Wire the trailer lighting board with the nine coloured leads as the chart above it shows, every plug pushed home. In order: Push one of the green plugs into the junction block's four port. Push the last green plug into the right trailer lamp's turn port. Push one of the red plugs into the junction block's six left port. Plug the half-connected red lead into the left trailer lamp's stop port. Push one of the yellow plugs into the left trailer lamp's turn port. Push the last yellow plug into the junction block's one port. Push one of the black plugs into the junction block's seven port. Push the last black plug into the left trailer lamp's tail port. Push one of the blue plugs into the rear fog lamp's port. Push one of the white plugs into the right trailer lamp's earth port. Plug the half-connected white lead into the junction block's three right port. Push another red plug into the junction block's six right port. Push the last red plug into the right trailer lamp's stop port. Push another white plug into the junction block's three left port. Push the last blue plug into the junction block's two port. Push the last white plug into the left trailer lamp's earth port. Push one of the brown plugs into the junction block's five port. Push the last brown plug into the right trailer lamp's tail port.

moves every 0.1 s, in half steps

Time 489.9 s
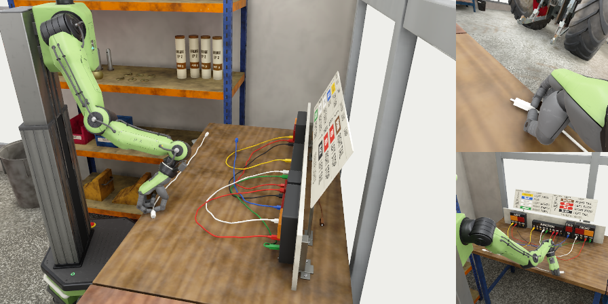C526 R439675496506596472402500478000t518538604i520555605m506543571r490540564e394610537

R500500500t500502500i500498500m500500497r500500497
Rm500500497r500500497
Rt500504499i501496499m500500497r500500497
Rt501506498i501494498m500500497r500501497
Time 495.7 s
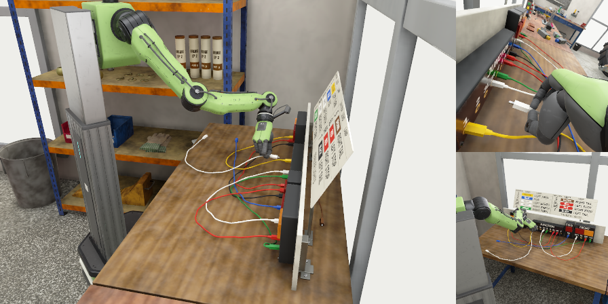C526 R538658559516598485459492409000t517538606i519554608m506545563r490543555e469602577

R510538457498488491500t501506497i501494497
R510530477501488492500t501508496i501493496
R507516493t502509495i502492495
Rt501506497i501495497
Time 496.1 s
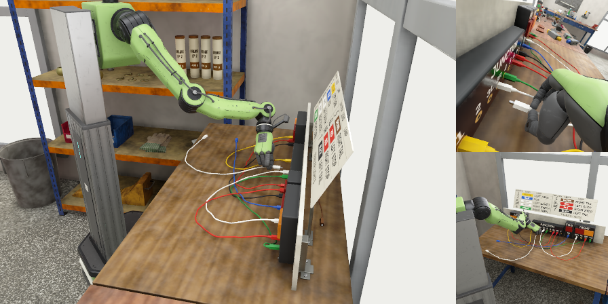C526 R540664552521597486465494406000t517538606i519554608m506545563r490543555e467603575

hold
R500500502
hold
R502500500
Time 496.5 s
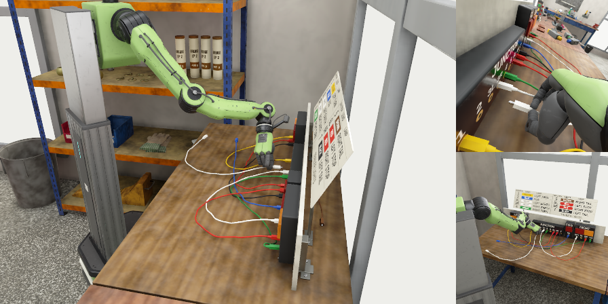C526 R540665553521597486465494406000t517538606i519554607m506545563r490543555e467603575

R509498498502500500500
R517498495506500503500
R523498494507500505500
R523500494509500506500
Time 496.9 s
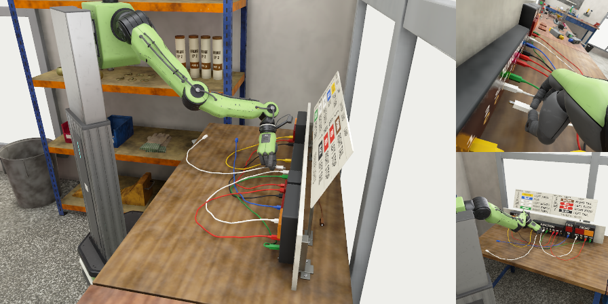C526 R543665552519598489465496406000t517538606i519554607m506545563r490543555e471600578

R519500497507500505500
R514500499506500503500
R510498500504500501500
R509498498504500501500
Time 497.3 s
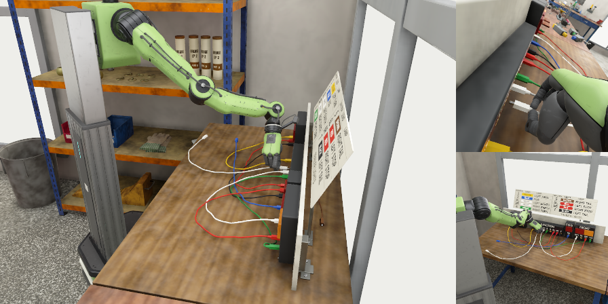C526 R546665552517598494465500406000t517538606i519554607m506545563r490543555e476597581

R509500498
R509500498502500498500
R508500499502500498500
R510498500502500498500i501494497
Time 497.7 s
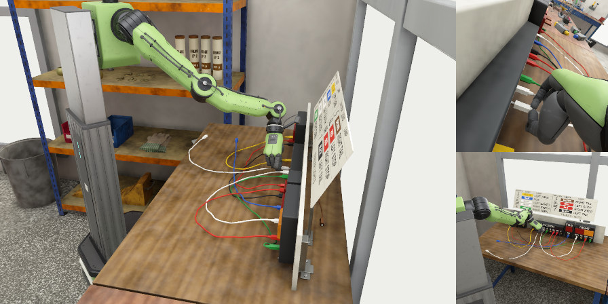C526 R548665551517598496465502406000t516539606i519554607m506545563r490543555e478595582

R508498499t502507496i501493496
Rt503508496i502492496
Rt503510495i502491495
Rt503511494i502490494
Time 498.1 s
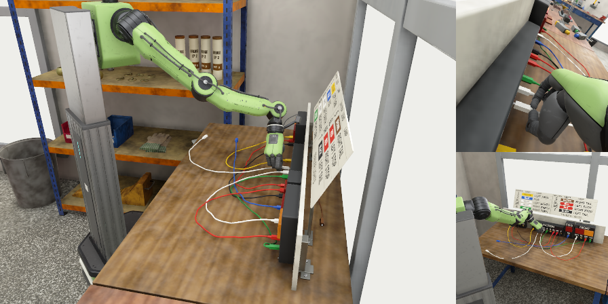C526 R548665551517598497465503406000t516539606i520554607m506545563r490543555e478594583

Rt503512493i501489493
hold
R508498499502498498500
R513498498
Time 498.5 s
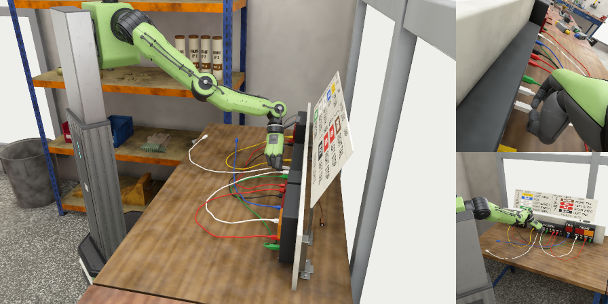C526 R549665551517598497465503406000t515539606i519554607m506545563r490543555e479594583

R514496499505500497500
R516496499505500497500
R519496497505498497500
R521496498505498497500
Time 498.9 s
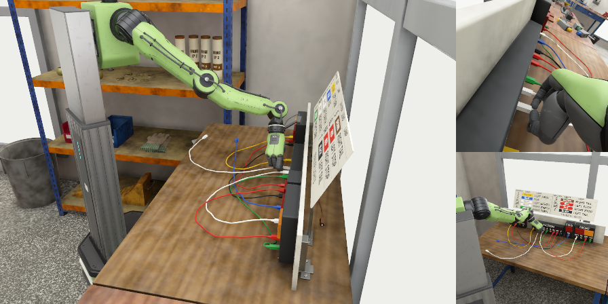C526 R550664551519598500465506406000t515539606i519554607m506545563r490543555e481592584

R519498497505498497500
R520496500505498497500
R521496498505498497500
hold
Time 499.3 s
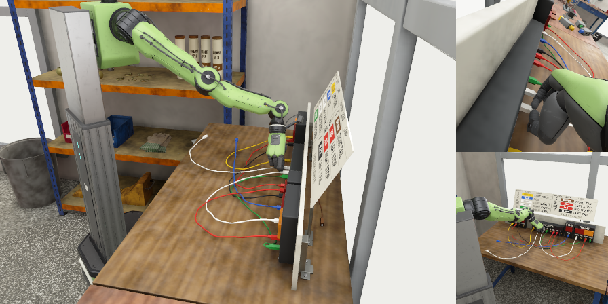C526 R550664551519598502465508407000t514539606i519554607m506545563r490543555e482590585

hold
R511500498498498500500
R502500498496500501500
R500502500497500504500t504508496i501493496m500500502r500499503
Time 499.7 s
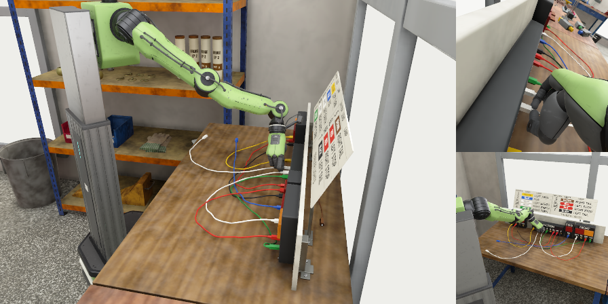C526 R550664551519598500465506406000t515539606i519554607m506545563r490543555e481591584

R498500500498500502500t503500499i500500499m500499504r500499505
R498500500t503495501i499506501m500499509r500496507
Rt502495501i499506501m500499506r500498507
Rt502495501i499506501r500499506
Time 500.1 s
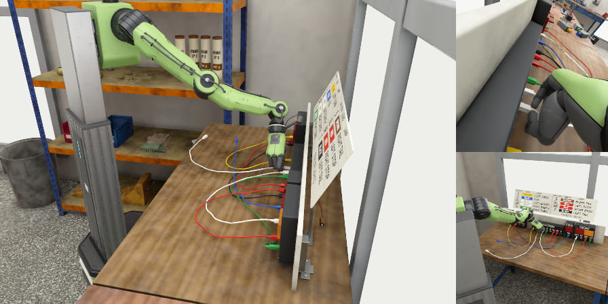C526 R550664551518598499465505406000t517536606i519557607m506543570r490539563e480592584

Ri499506501m500500502
R498500498500498502500t500497500i499508501m500500502
R494494499497492506500i499509502m500500502
R489486502494486511500m500500502
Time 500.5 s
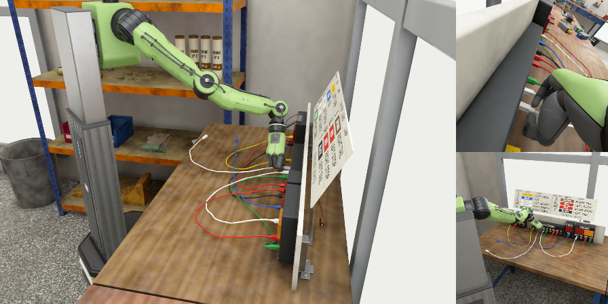C526 R550664551516599498467504406006t518532607i518562607m506543572r490540566e479593583

R483478513491476515500i499506501m500500502
R478470531489466516500i500499500
R472470552489458516500i500496499
R467474567493452517500
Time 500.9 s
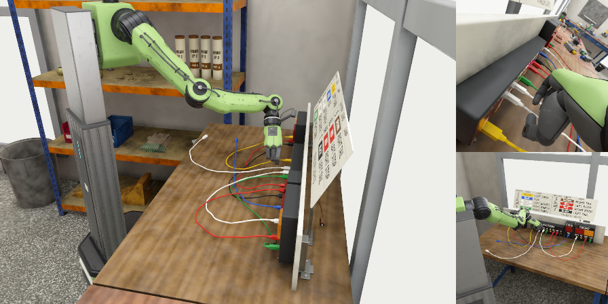C526 R545658557506600493490494401008t517531606i517565608m506543574r490540566e471599577

R461484580495448515500
R459490590500446512500
R458496594502448509500
R458502596507448505500
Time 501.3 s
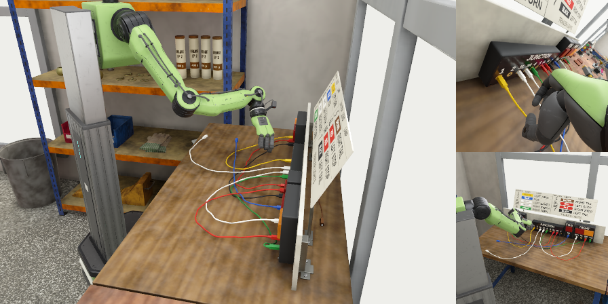C526 R536655574500600492529493405007t517531607i518563608m506543574r490540566e460606571

R456508596509450504500
R454508595512450502500
R452510595512450500500
R452512595514452499500
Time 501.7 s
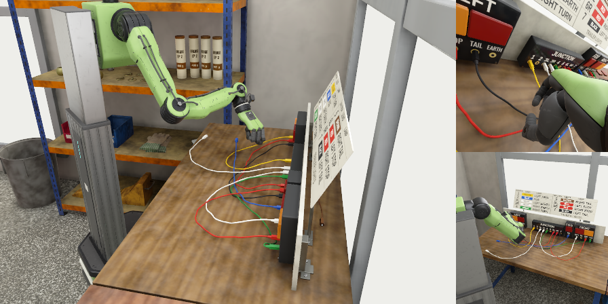C526 R526657594500600499562499422007t517531607i518563608m506543574r490540566e450612570

R452514595517452497500
R451516593517452495500
R451518591518450493500
R454522585520450489500
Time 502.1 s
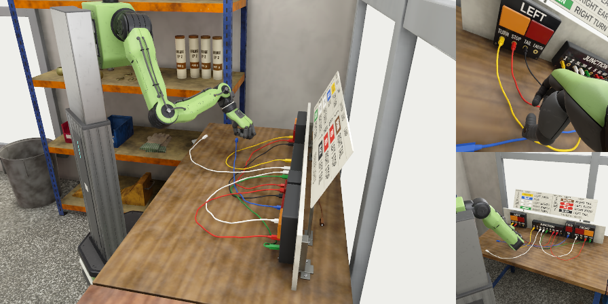C526 R516660614502599512586505449007t517531607i518563608m506543574r490540566e439617570

R460526574519452487500
R467528557515456484500
R479526537511466486500
R491522519506478489500
